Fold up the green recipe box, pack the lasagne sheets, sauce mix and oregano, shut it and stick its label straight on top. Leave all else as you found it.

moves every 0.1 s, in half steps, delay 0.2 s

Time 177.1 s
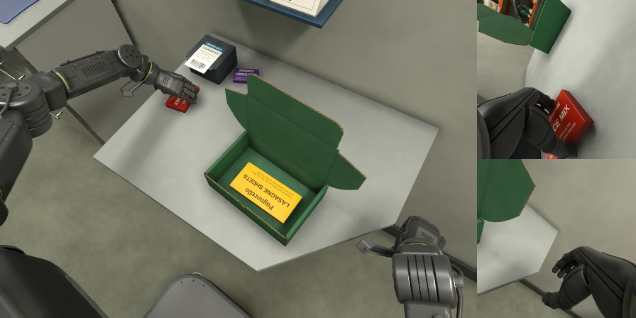C562 R564658280503600505564494577035t512516605i517563605m503563605r490564602l477565591e542628185 L437684399516593534409500542067t513501605i517418607m503424605r489424602l477422591e378613337

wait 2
L498452498
L499406496
L503370487502494500500e444426504
L512370469500486500500
L526400439500474500500
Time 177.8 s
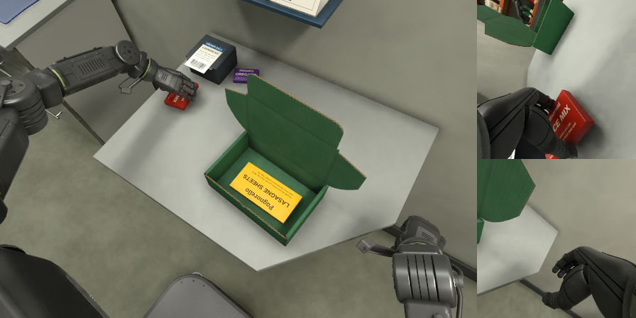C562 R565658280503600505564494577035t512516605i517563605m503563605r490564602l477565591e542628185 L437676399516593534409500542067t513501605i517419607m503424605r489424602l477422591e372606337

L542434411500462500500t499481501
L553468388500456500500
L559484377500452498500
L562494370498454498500
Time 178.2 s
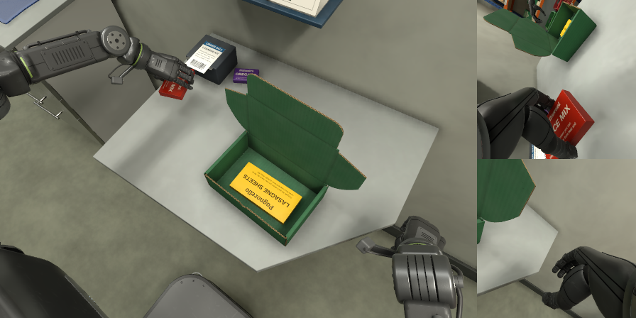C562 R564658280503600505564494577035t512516605i517563605m503563605r490564602l477565591e542628185 L441660390509593537404499527067t513501605i517419607m503424605r489424602l477422591e361596335

L562496370497454497500
L567498375500452498500e532504514
L572496382501452496500e558512522
L582496390501450496500e588518530
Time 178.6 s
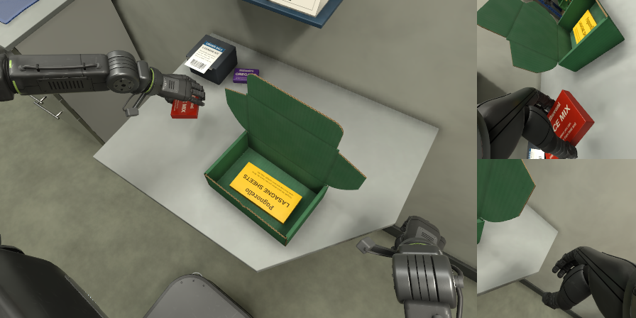C562 R565658280503600505564494577035t512516605i517563605m503563605r490564602l477565591e542628185 L450660369499593537400498501067t513501605i517419607m503424605r489424602l477422591e361593335

L590494396501450496500e609528531
L597496401500450498500t498481501i500504501e639528529
L600496404500452498500e658528519
L602496406500452498500e674502509
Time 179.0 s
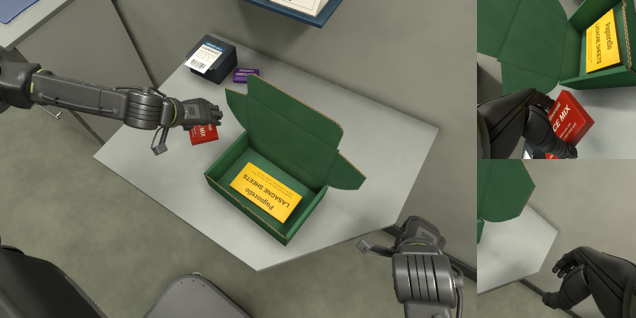C562 R565658280503600505564494577035t512516605i517563605m503563605r490564602l477565591e542628185 L464659351489593536404500473067t513501605i517419607m503424605r489424602l477422591e377597340

L602498406500452500500e692480491
Re500500502 L602498406500452500500e710428468
L601498408500452500500e716398438
L599496411502452500500e707392409
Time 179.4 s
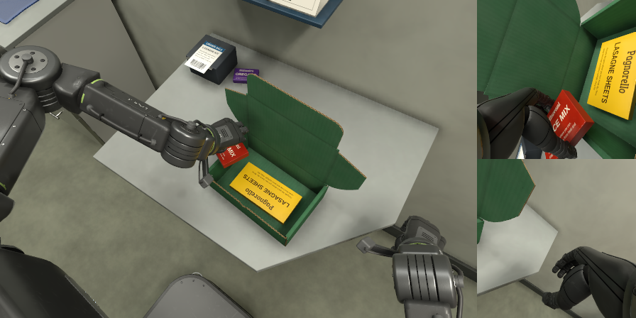C562 R565658280503600505564494577035t512516605i517563605m503563605r490564602l477565591e542627185 L481659335480593531415499447067t512501605i517419607m503424605r489424602l477422591e408595340

L594494416502454500500e679416393
L566494436502468498500e622452414
L535496464500482498500
hold
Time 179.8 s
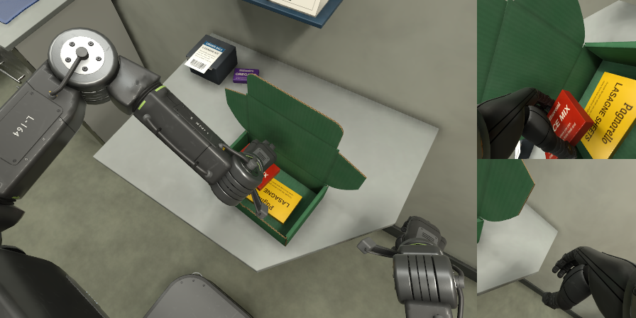C562 R565658280503600505564494577035t512516605i517563605m503563605r490564602l477565591e542627185 L497659320472593525432500426067t512501605i517419607m503424605r489424602l477422591e439579325

hold
hold
hold
hold
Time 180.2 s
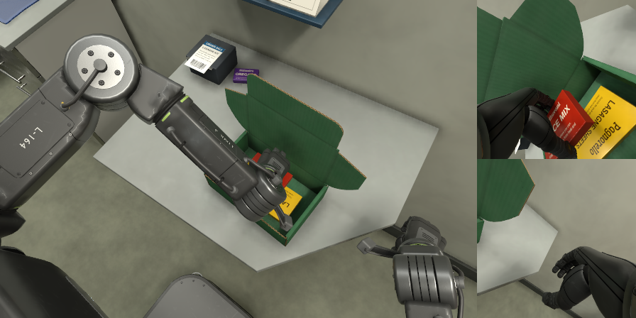C562 R565658280503600505564494577035t512516605i517563605m503563605r490564602l477565591e542627185 L500659318471593523436500423067t512501605i517419607m503424605r489424602l477422591e441579323

hold
hold
hold
L492532502e514504489
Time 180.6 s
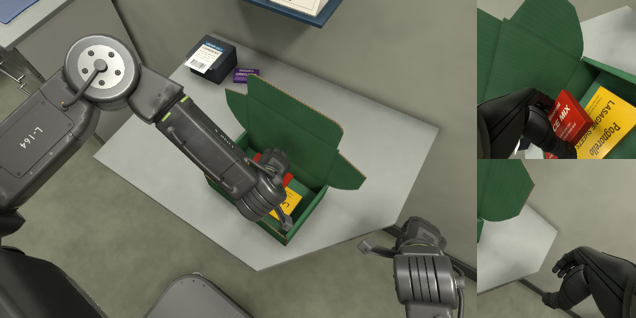C562 R565658280503600505564494577035t512516605i517563605m503563605r490564602l477565591e542627185 L500659318471593524436500423067t512501605i517419607m503424605r489424602l477422591e441579323

L492564502e525522482
L492590502502502500500e525542484
L494592501e519566492
L496576499500502500500e510566498
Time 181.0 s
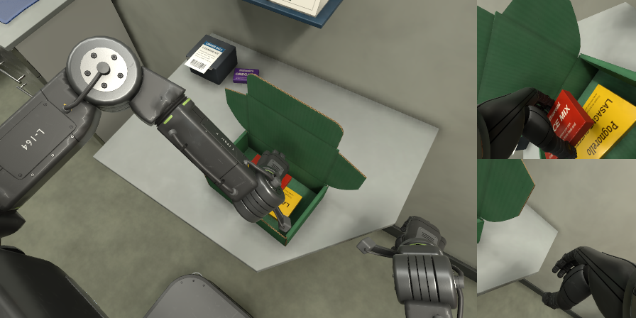C562 R565658280503600505564494577035t512516605i517563605m503563605r490564602l477565591e542628185 L500665318471593524436500423067t512501605i517419607m503423605r489424602l477422591e444581321

L494556499t499487501i500503501m501506500r501503500e504546499
L496528501t500496500i500501500m500502500r500501500e505526497
Lt500501500i500499500m500499500r500499500
Lt500501500i500499500r500498500l500499499
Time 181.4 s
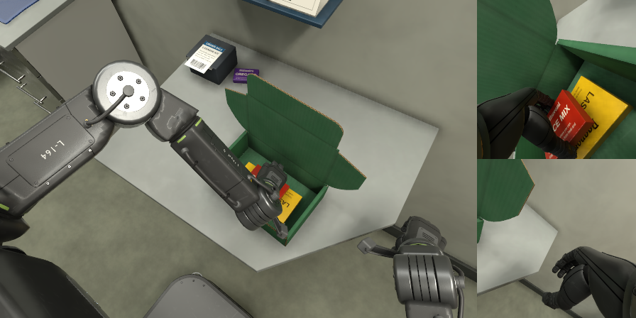C562 R565658280503600505564494577035t512516605i517563605m503563605r490564602l477565591e542628185 L499678318471593524435500424067t512501605i517419607m503423605r490424602l477422591e445590321

L498500498t500500501i500497500m500497500r500497500l500498499
Lt500501500i500497499m500497500r500497500l500497499
Lt500502500i500496498m500496500r500496500l499495498
Li500495498
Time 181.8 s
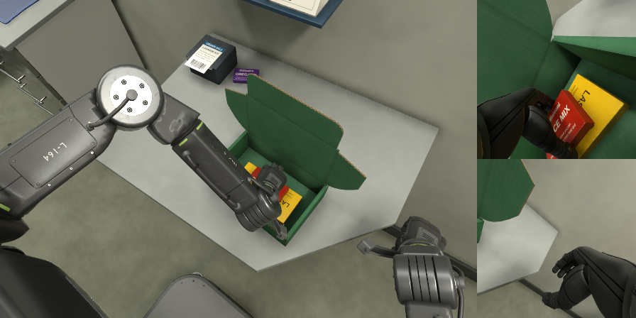C562 R565658280503600505564494577035t512516605i517563605m503563605r490564602l477565591e542627185 L499679318471593524435500424073t512505605i517417606m503421605r489421602l478423591e445590321

Li500494497
Li500495497
Li500498499
Lt500501500i500498499m500496500r500496500l500496498
Lt500502499m500494500r500494500l500495497
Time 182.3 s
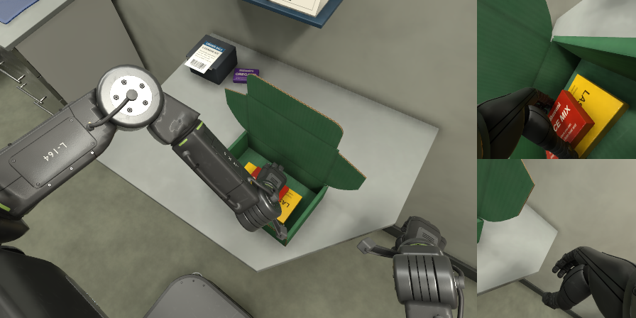C562 R565658280503600505564494577035t512516605i517563605m503563605r490564602l477565591e542627185 L499679318471593524435500424077t512506605i517415606m503418605r489418602l477418589e445590321

hold
hold
hold
L494452501
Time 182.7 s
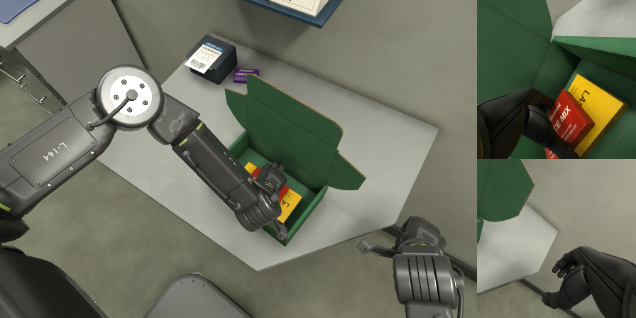C562 R565658280503600505564494577035t512516605i517563605m503563605r490564602l477565591e542627185 L499679318471593524435500424080t512508604i517416606m503412605r489412602l477416588e445590321

L485410507500498498500t501497501i501499500m500503500r500502500l499501501
L463386527497496495500t501496501i501501500m500505500r500504500
L437400547496492491500t501498501i501500500m501500500r500504500e417420551
L413432568493488487500t500491502i500503500m500502500r500503500e397428555
L397460582491486486500t500501500i500500499m500502500e387446553
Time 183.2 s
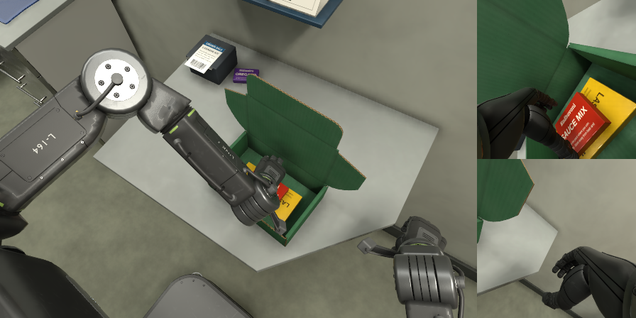C562 R565658280503600505564494577035t512516605i517563605m503563605r490564602l477565591e542627185 L497666320473593523436500423077t513506604i518417606m503416605r489415602l477417588e437579326

L387482590491486486500t500496501i500501500m500502500e371466555
L385492593491486486500t500483501i500508501m500506500e362482551
L385498593490486484500t500499500i500501500m500501500
L387500592490486484500t500492500i500505500m500503500e338524538
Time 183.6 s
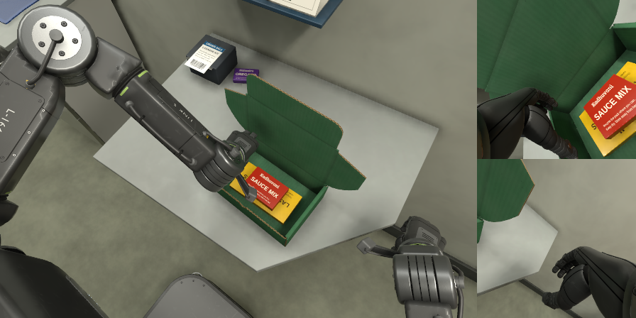C562 R565658280503600505564494577035t512516605i517563605m503563605r490564602l477565591e542628185 L480659333480596517442502419072t513502606i518418606m503417605r489417602l477417589e417572335

L395500599490486484500t500512498i500495499m500498500e328550529
L401502608491486486500e327570515
L415502619493486485500t500509498e349576500
L430502628493484485500e388564492
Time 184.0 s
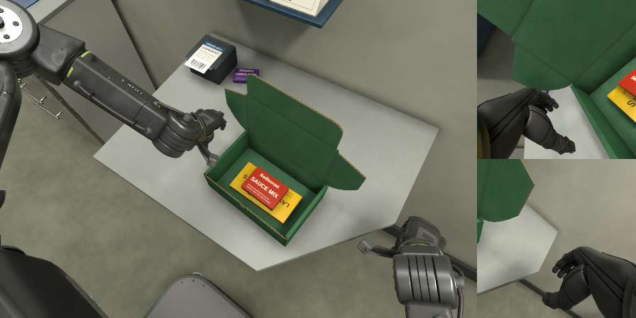C562 R565658280503600505564494577035t512516605i517563605m503563605r490564602l477565591e542627185 L463659349488599510449502414065t513498606i518421606m503419605r489417602l477417589e389578341

L451502633493486485500
L473504637493486485500
L505508636492486483500
L535508632492486483500
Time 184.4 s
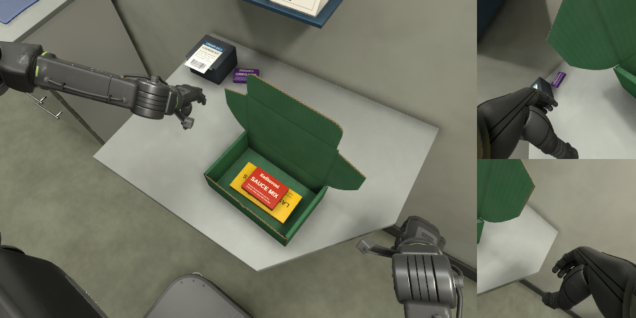C562 R564658280503600505564494577035t512516605i517563605m503563605r490564602l477565591e542627185 L452660370495600503456501410073t513504604i518418606m503418605r489417602l477417589e374586339

L563508621492486483500e596520516
L577506608495486485500e609524513
L563504572497490488500e590520509
L538500535e554512503
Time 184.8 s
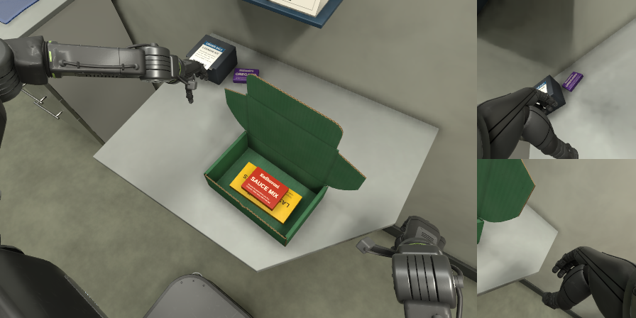C562 R564658280503600505564494577035t512516605i517563605m503563605r490564602l477565591e542628185 L457662392504600498463499407073t513504604i518418606m503418605r489417602l476417589e385590341

Le525504501
hold
hold
hold
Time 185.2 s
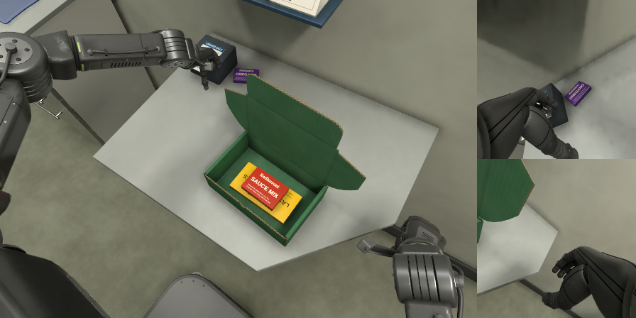C562 R565658280503600505564494577035t512516605i517563605m503563605r490564602l477565591e542627185 L464662399508600497467500406073t513504604i518418606m503418605r489417602l476417589e391591342

hold
hold
L502498498
hold
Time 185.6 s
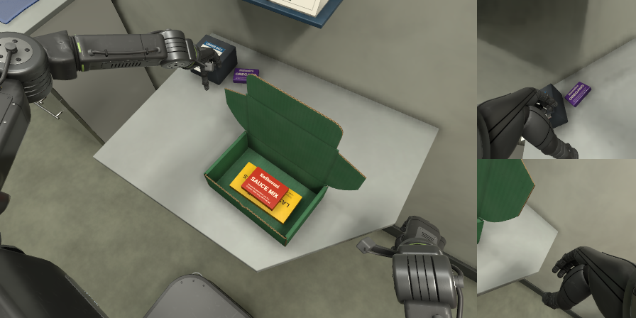C562 R565658280503600505564494577035t512516605i517563605m503563605r490564602l477565591e542627185 L464662399508600497467500406073t513504604i518418606m503418605r489417602l476417589e392591342

hold
hold
hold
B504500499
B514499495
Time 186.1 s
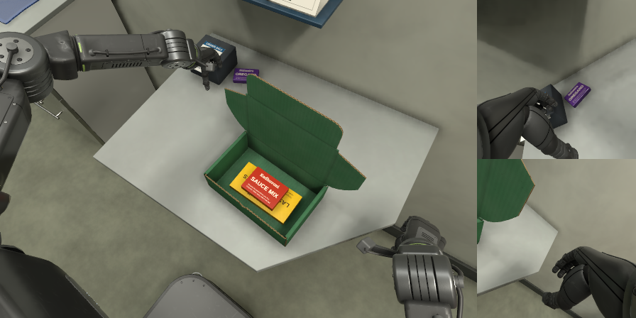C562 R565658280503600505564494577035t512516605i517563605m503563605r490564602l477565591e542627185 L465662399508600497467500406073t513504604i518418606m503418605r489417602l476417589e392591342

B527499490
B537498486
L505506505 B540498485
B535498488
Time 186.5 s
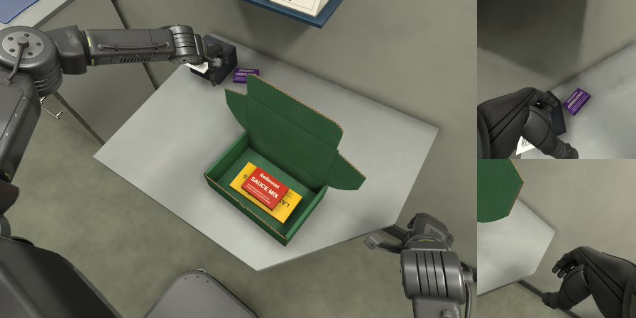C562 R572658283504600505565494575035t512516605i517563605m503563605r490564602l477565591e547628190 L474662405508600497464500407073t513504604i518418606m503418605r489417602l476417589e401591349

B523499492
hold
hold
hold
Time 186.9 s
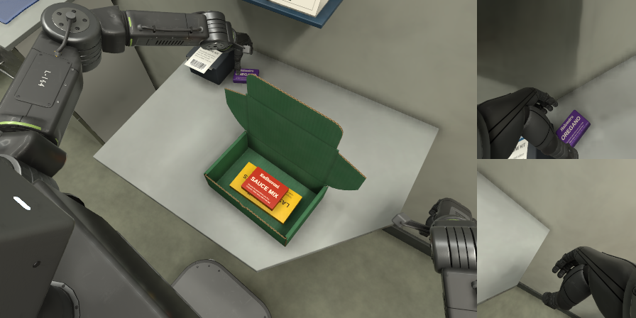C562 R581659288503600504567495574035t512516605i517563605m503563605r490564602l477565591e553627193 L487663412508600497462500408073t513504604i518418606m503418605r489417602l476417589e410591358

hold
hold
hold
hold
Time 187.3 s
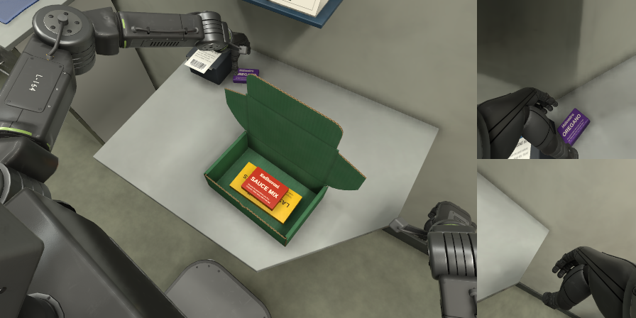C562 R580658287503600505567494574035t512516605i517563605m503563605r490564602l477565591e553627194 L486662411508600497462500407073t513504604i518418606m503418605r489417602l476417589e411591357

hold
hold
hold
hold
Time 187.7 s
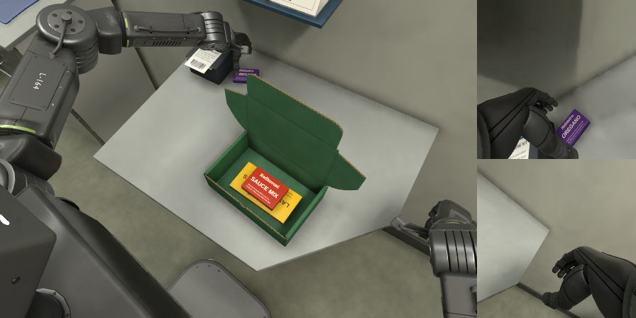C562 R580658287503600505567494574035t512516605i517563605m503563605r490564602l477565591e553627193 L486662411508600497462500407073t513504604i518418606m503418605r489417602l476417589e411591357

hold
L514522517500486498500
L530548532499472496500
L534578535499460494500
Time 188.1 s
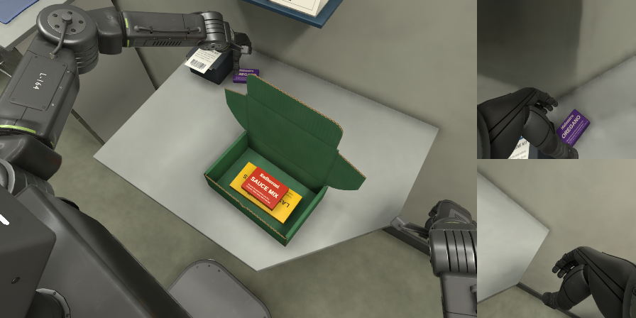C562 R580658287503600504567494574035t512516605i517563605m503563605r490564602l477565591e553627194 L486663412508600497463500407073t513504604i518418606m503418605r489417602l476417589e412591357

L526592527499460494500
L513584513499470496500
L503568505t500496500i500502500m500503500r500502500l500502501
L498550498t500494500i500504500m500505500r500505500l500503502
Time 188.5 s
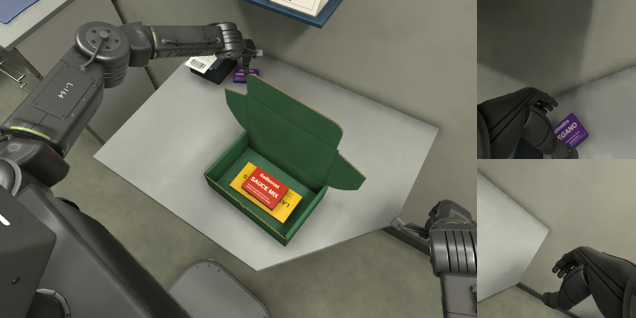C562 R580658288503600504567494574035t512516605i517563605m503563605r490564602l477565591e553627194 L491676417511599497484499401073t513504604i518418606m503418605r489417602l476417589e425602355

L497538497t500494500i500504500m500505500l500504502
L500524498t500494500i500504500m500505500r500505500l500503501
L500512498t500494500i500504500m500505500r500505500l500503501
Lt500494500i500504500m500505500r500505500l500503501
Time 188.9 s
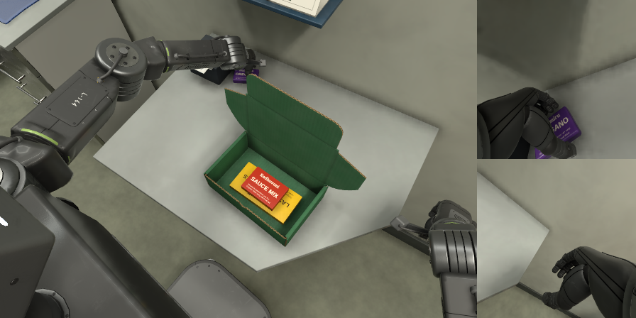C562 R580658287503600504567494574035t512516605i517563605m503563605r490564602l477565591e553627193 L491684417512599498486499401062t513497604i518422606m503423605r489422602l477421590e429608353

Lt500495500i500504500m500505500r500505500l500508501
Lt500495500i500504500m500505500r500505500l500508501
Lt500495500i500504500m500505500r500505500
Lt500495500i500504500m500505500r500505500l500505500
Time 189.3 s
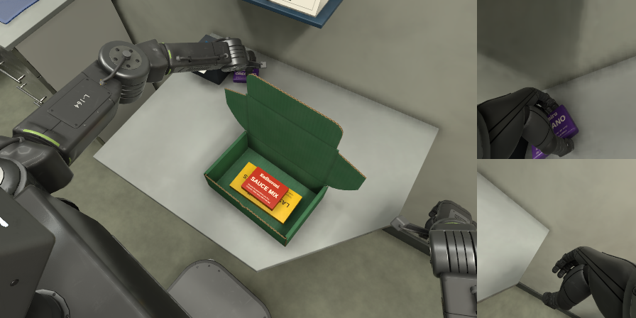C562 R580658287503600505567494574035t512516605i517563605m503563605r490564602l477565591e553627194 L492684418512599498486500401051t513491604i518427606m503427605r490428602l477429592e429608352

Lt499500500i500499500m500505500r500500499l500505500
L497500497m500502500r500499500l500505500
Lt499492500i500503500r500501500l500499500
Lt500483498i500508499m500502500
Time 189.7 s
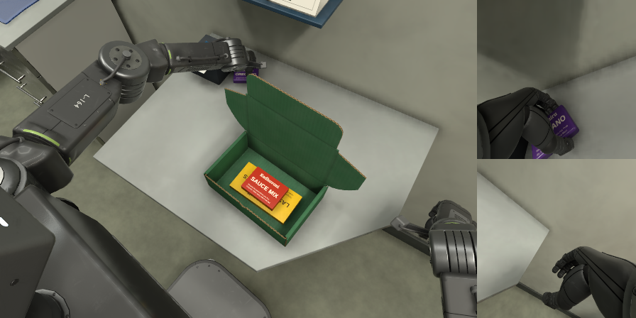C562 R580658287503600505567494574035t512516605i517563605m503563605r490564602l477565591e553627194 L492684418512599498486500401051t513492604i518428606m503430605r489430602l476433592e429608352

Lt501478497i500511499m500505500r500503500l501499500
Lr500503500l501503500
Li500511499m500507499
Ll500503500
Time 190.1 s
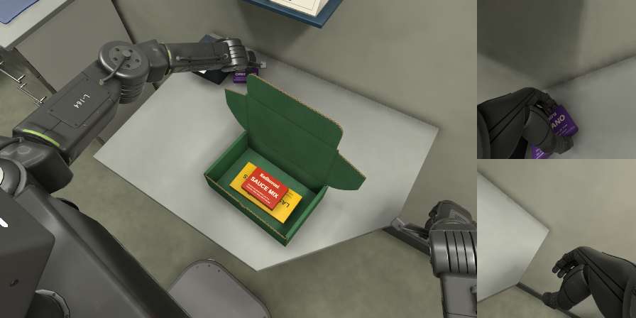C562 R580658287503600505567494574035t512516605i517563605m503563605r490564602l477565591e553627194 L492684417512599498486500401047t514489605i518429605m503430605r489431602l477432592e429608352

Lt500480496m500507499l500503500
L497498497
L499490496
L499480496
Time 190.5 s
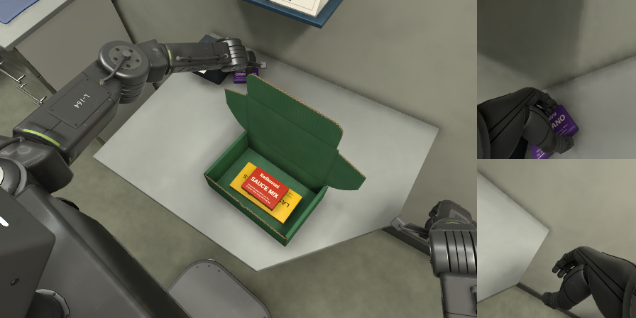C562 R580658287503600505567494574035t512516605i517563605m503563605r490564602l477565591e553627194 L492684418512599498486500401047t514489604i518430605m503430605r489431602l476434592e429608352

L500472498e499478504
L499462496t498479496r500503500l500501500
L501440485
L499412476
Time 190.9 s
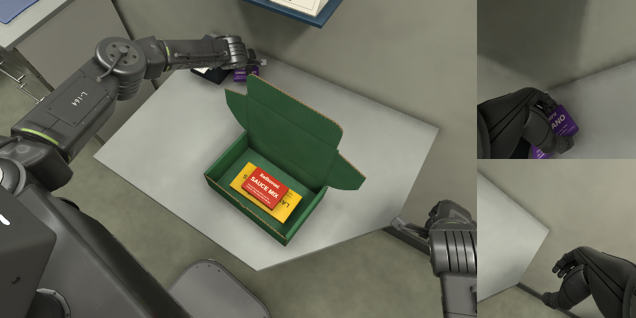C562 R580658287503600504567494574035t512516605i517563605m503563605r490564602l477565591e553627194 L492681417512599498486500401047t514490604i518430605m503431605r489432602l476434592e428605353

L486396466500504500500
L470398457500510500500
Re501500504 L442422451500520500500e401440514
L419450448500530500500e383454507
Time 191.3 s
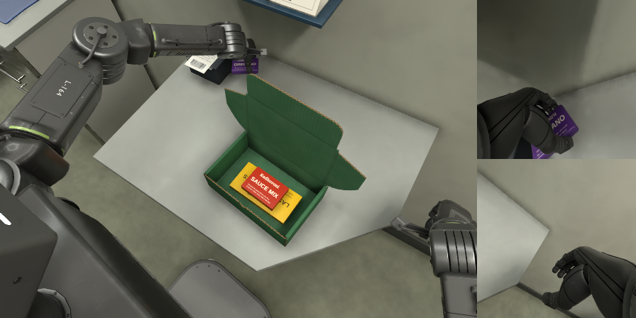C562 R580658287503600505567494574035t512516605i517563605m503563605r490564602l477565591e553627194 L491666413512599498484500401047t514490604i518430605m503431605r489432602l476433591e419594357

L403474448498538500500e373470499
L394488447498542500500e366482488
L393494450498542500500
L398496453498540500500
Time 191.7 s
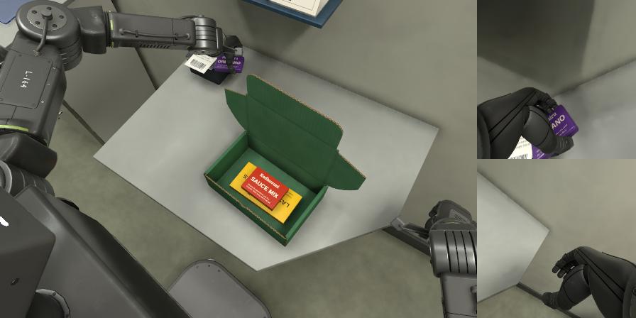C562 R580658287503600505567494574035t512516605i517563605m503563605r490564602l477565591e553627193 L477660405511599497466501406047t514490604i518430605m503431605r489432602l476433591e398588357

L427498465498528500500
L458498478
hold
L497500497500502500500
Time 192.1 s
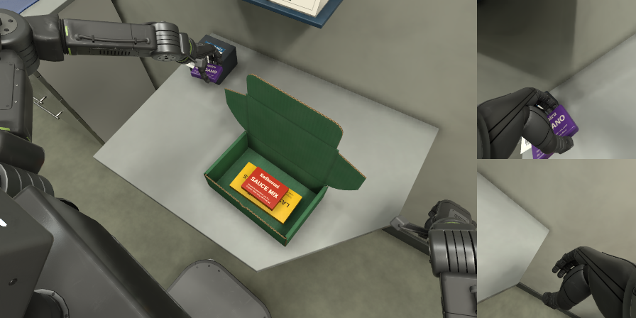C562 R580658287503600505567494574035t512516605i517563605m503563605r490564602l477565591e553627194 L463659398511599494450500413047t514490604i518430605m503431605r489432602l476433591e382588353

hold
hold
hold
Lt498480496r501503499l501502500
hold
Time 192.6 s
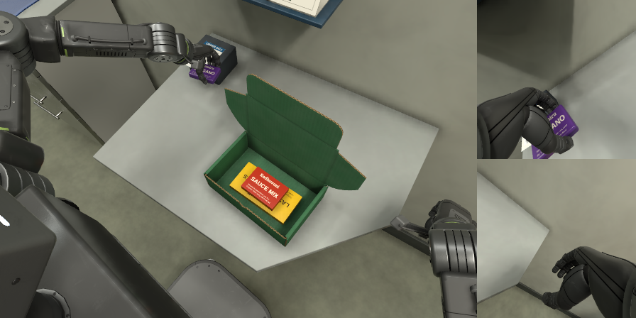C562 R580658287503600504567494574035t512516605i517563605m503563605r490564602l477565591e553627194 L463659398510599494449500414047t514490604i518430605m503431605r489432602l476433591e381588353

L498498498
L496498499
hold
hold
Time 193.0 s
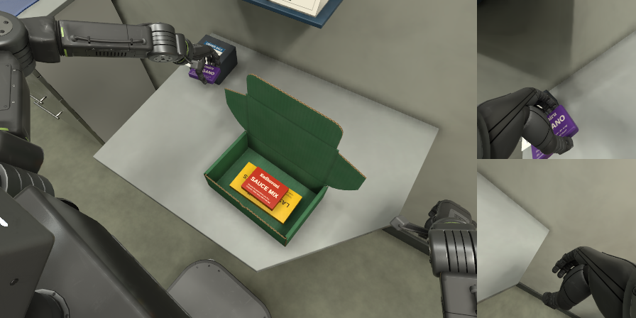C562 R580658287503600504567494574035t512516605i517563605m503563605r490564602l477565591e553627194 L463659398510599494449500414047t513490604i518430605m503431605r490432602l477433591e381588353

hold
B499500500
B491502500
B477506500
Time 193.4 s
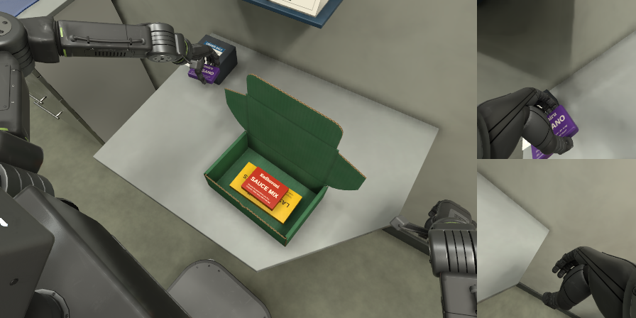C562 R580658287503600504567494574035t512516605i517563605m503563605r490564602l477565591e553627194 L463659398510599494449500414047t513490604i518430605m503431605r490432602l477433591e381588353

B462511500
B451514500
B445516500
B446515500
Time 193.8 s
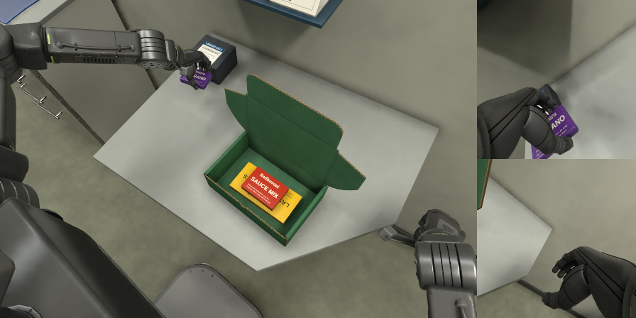C562 R569658280503600504567494574035t512516605i517563605m503563605r490564602l477565591e541627185 L452659390510599494449500414047t513490604i518430605m503431605r490432602l477433591e369588345

B455513500
B469508500
L509502502 B486504500
hold
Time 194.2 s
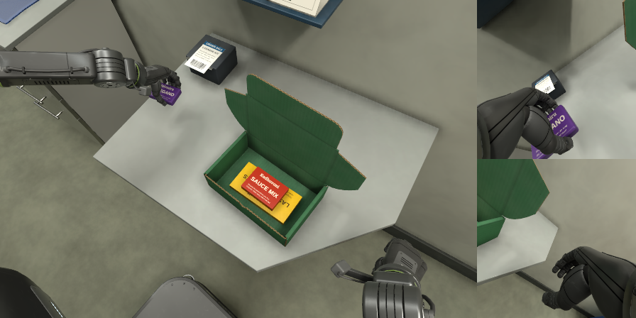C562 R551657268504600505567494574035t512516605i517563605m503563605r490564602l477565591e525628175 L434659379511599494449501414047t513490604i518430605m503431605r490432602l477433591e354588334

hold
hold
hold
hold
